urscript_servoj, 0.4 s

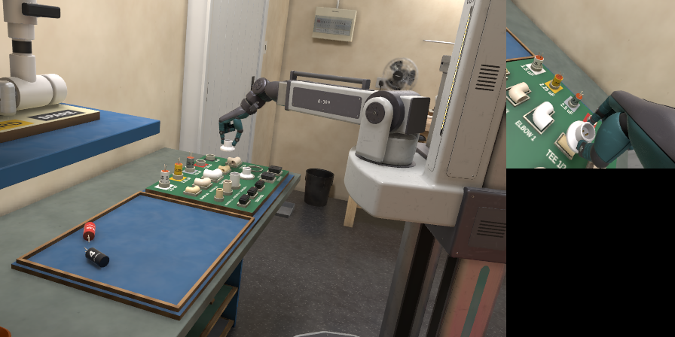R joints 46 87 28 26 -59 -46, 515 -366 952, 0 0 -100, 99 -14 0, 10, tips 15 23 122, 16 64 122, 7 33 70, -8 29 64, -17 31 57. Torso joints 678. Base. Camera 383 1162 1337, 2 -95 -30, -99 -5 11
servoj([0.8018, 1.5191, 0.028, 0.4477, -1.0258, -0.7984])
rq_move(228)
set_thumb([0.015, 0.023, 0.122])
set_index([0.016, 0.064, 0.122])
set_middle([0.007, 0.033, 0.070])
set_ring([-0.008, 0.029, 0.064])
set_little([-0.017, 0.031, 0.057])
set_torso([0.678])
set_base([0.000, 0.000, 0.0000])

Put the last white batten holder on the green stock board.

servoj([1.0005, 1.4866, 0.025, 0.4963, -1.0478, -0.9243])
rq_move(255)
set_thumb([0.017, 0.036, 0.119])
set_index([0.017, 0.051, 0.119])
set_middle([0.007, 0.033, 0.071])
set_ring([-0.008, 0.029, 0.063])
set_little([-0.016, 0.031, 0.058])
